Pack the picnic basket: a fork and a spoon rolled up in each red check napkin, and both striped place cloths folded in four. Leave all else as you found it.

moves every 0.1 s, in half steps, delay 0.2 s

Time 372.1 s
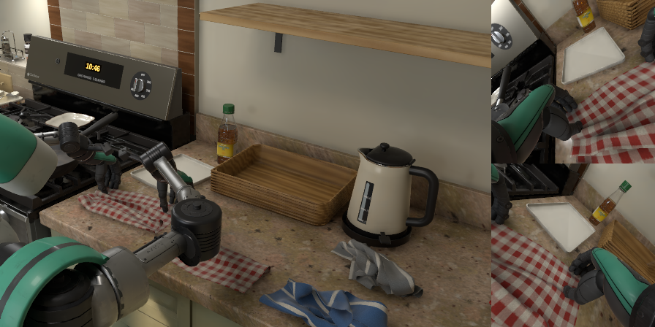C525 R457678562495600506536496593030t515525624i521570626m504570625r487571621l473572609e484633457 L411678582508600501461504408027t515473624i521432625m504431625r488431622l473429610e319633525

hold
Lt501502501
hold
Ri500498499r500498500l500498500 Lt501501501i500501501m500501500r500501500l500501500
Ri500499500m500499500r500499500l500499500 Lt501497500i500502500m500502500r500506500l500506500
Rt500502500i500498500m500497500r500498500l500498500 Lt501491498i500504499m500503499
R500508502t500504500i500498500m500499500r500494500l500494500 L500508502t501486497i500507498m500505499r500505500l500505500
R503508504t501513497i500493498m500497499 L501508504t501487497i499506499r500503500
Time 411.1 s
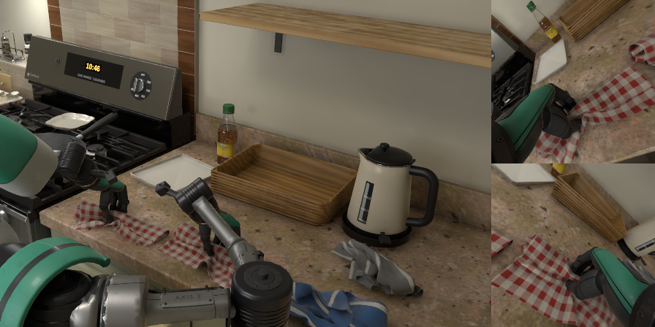C525 R490678510497600502555500584009t516536623i521560625m504561625r487557622l472559609e513634409 L424678542503600498451500413019t516470624i521435625m504436625r487438622l472438610e324630527

Rt501508498i500495499l500499500 Li500504499m500502500
Rt501508497m500497499 Lt500495498i500503499l500501500
Rt500507498i500496499m500497499r500498500l500499500 L500500500t500494498i499504499m500503499r500501500
Rt500506498 Lt500493498i499504499l500502500
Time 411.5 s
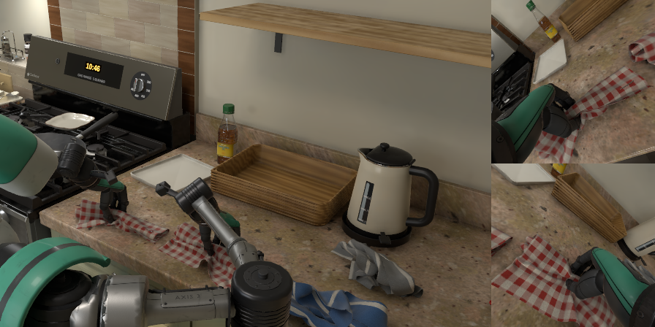C525 R490678510497600502555500584005t516539623i521558625m504560625r487556621l472558609e513634409 L424678542502600498451500413012t516465623i521439625m504437625r487440621l473439610e324630527

Rl500499500 Li500504499
Ri499496499m500498500l500499500 Lr500501500
Li500504499m500502500
Rt500506498i500495499
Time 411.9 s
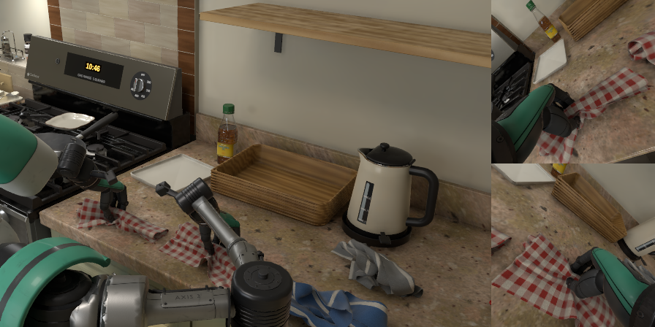C525 R490678510497600502555500584002t516541623i521558625m504558624r487555622l472557609e513634409 L424678542503600498451500413009t516463623i521440625m504438624r487441621l473441610e324630527

Rr500499500l500499500 Lt500494498r500501500
Li500504499m500502499
Rt500506498m500498499r500498500
Lr500501500
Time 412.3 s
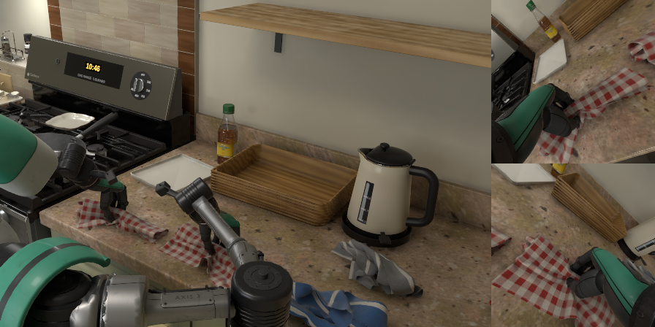C525 R490678510497600502555500584001t516541623i521557625m504557625r487555622l472556609e513634409 L424678542503600498451500413008t516463623i521440625m504439625r487442621l473441610e324630527

hold
Lr500502499
hold
hold
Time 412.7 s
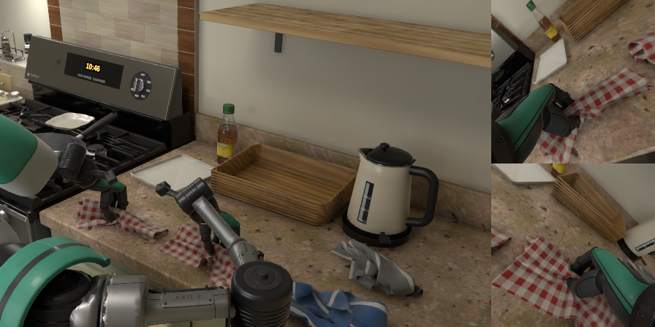C525 R490678510497600502555500584001t516541623i521557625m504557624r487553622l472555609e513634409 L424678542503600498451500413008t516463623i521441625m504439624r487442622l473441610e324630527

hold
hold
R500500500 L500498500
R500498500 L500496500l500501500
R500494500i499495498 L500492500
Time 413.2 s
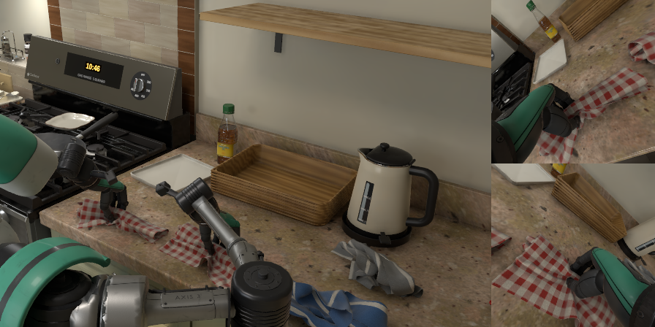C525 R490678510497600502555500584001t516541623i521557625m504557624r487553622l472555609e513634409 L424678542503600498451500413008t516463623i521441625m504439624r487443621l473441610e324630527

R500490500 L500488500
R500486500 L500486500
R500484500 L500484500
R500480500 L500482502
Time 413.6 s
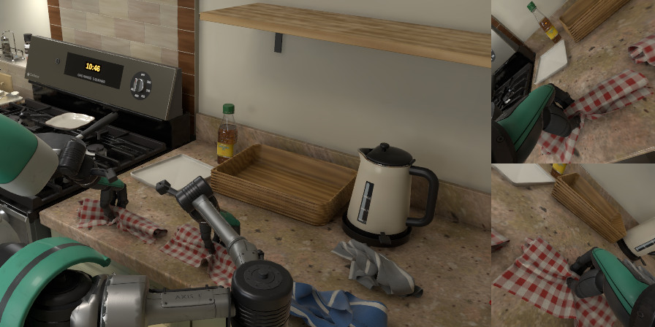C525 R490677510497600502555500584000t516541623i521557625m504556624r487553622l472555609e513634409 L424677542503600498451500413008t516463623i521441625m504439624r487444621l473442610e324629527

R502478502 L500478502e502488500
R503474504 L503474504e502484500
R503470505 L503472505m500502500
R504468507 L503470505i500504499
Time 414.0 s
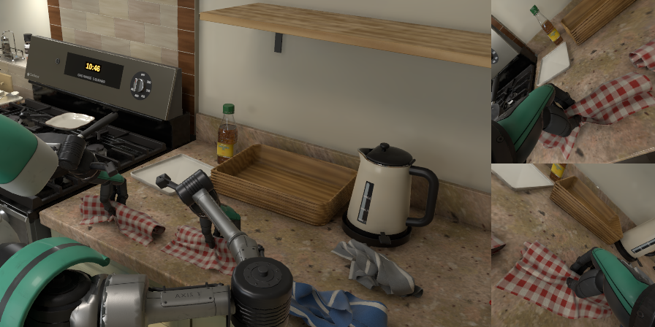C525 R490673510497600502555500584000t516542622i520557625m504556624r487553622l472555609e513633410 L424673543503600498451500413006t516462622i521441625m504440624r487444621l473442610e325628527

R503470505 L503470505
R505470505 L506468507
R505470505 L506468507t500494499
R503470505 L503470505
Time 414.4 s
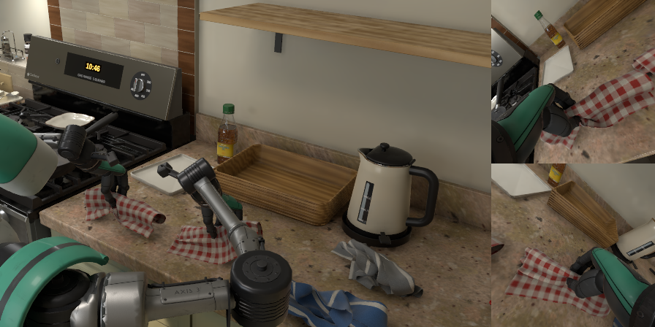C525 R491667511497600502555500584000t515542622i520557625m504556624r487553622l472555609e513631411 L425667544503600498451500413006t516462622i521442625m504440625r487444621l473442610e325625527

R501472506 L503474504i499504499l500501499
R503478504 L503480504t500495498i499504499m500502499l500502499
R503486504 L501486504t500494498m500503499l500502500
L500492502
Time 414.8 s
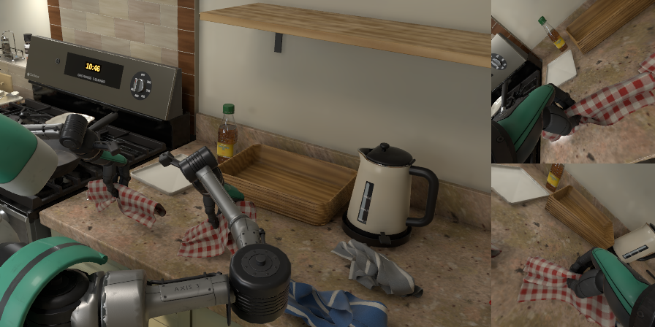C525 R492661513497600502555500584000t515542622i520557625m504556624r487553622l472555609e512629413 L426661545503600498451500413004t516460623i521442625m504440625r487444621l473442609e327624527

R500496500 Li500505499
hold
Lt500495499r500499500
Lt500496499i500504499l500501500
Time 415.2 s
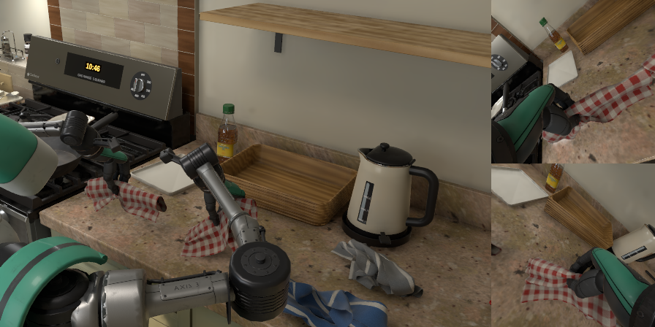C525 R492660513497600502555500584000t515542622i520557625m504556624r487553622l472555609e512628413 L426660545503600498451500413003t516460623i521443625m504441624r487444621l473443610e327623527

Lt500496499i500503499m500502500
Lt500497499i500502499r500499501
Lt500499499l500501500
Lt499500500i500501500m500501500
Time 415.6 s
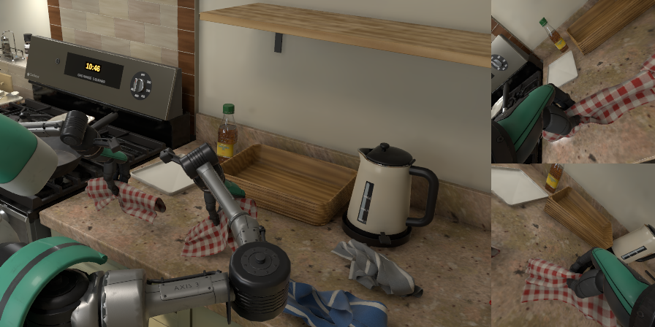C525 R492660513497600502555500584000t515542622i520557625m504556624r487553622l472555609e512628413 L426660545503600498451500413003t516461623i521443625m504442625r487443621l472444610e327623527

hold
Lt500500501
Lt500501501i500501500l500501499
Li500499500
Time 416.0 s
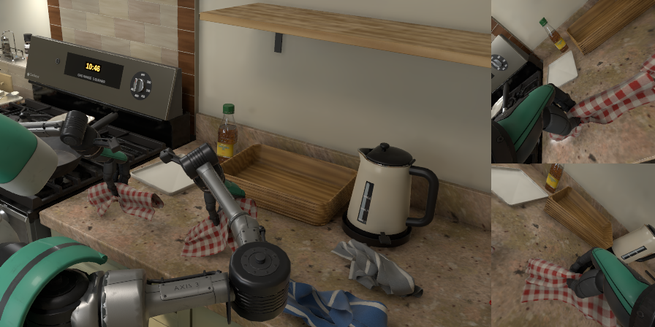C525 R492660513497600502555500584000t515542622i520557625m504556624r487553622l472555609e512628413 L426660545503600498451500413004t515462624i521443625m504442625r487442622l472445610e327623527

Lt500502500i500498500m500499500r500499500l500495500
Lt500502500i500498500l500494500
Ll500495500
hold
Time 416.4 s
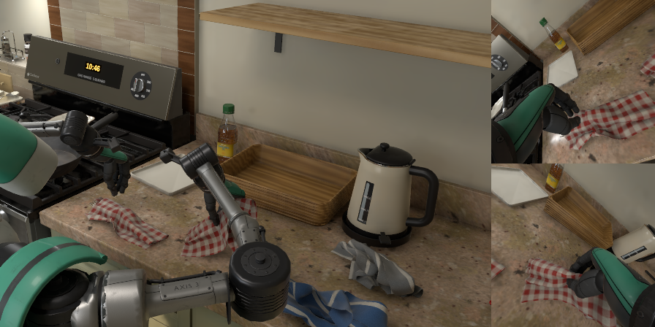C525 R492660513497600502555500584000t515542622i520557625m504556624r487553622l472555609e512628413 L426660545503600498451500413006t515464624i521443625m504442625r487442622l473443609e327623527

Lt500502500i500498500m500498500r500498500l500497500
L502502498
L504504497500502498500t500502500i500498500m500498500r500498500
L507508496500506500500t500505500i500494500m500495500r500495500l500495500
L511510496500508500500t500502500i500497500m500498500r500498500l500498500
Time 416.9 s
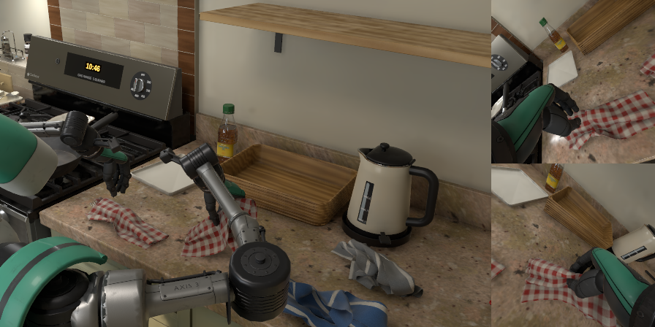C525 R492660513497600502555500584000t515542622i520557625m504556624r487553622l472555609e512628413 L427660545503600498451500413011t515466624i521440625m504440625r487440622l473437609e327623527

L513514493500510500500t500507500i500493500m500493500r500493500l500493500
L513516493500510500500t500502500i500498500m500498500r500498500l500498500
L513514493500510500500t501507500i500494500m500493500r500493500l500493500
L513514493500510500500t501502500i500498500m500498500r500498500l500498500
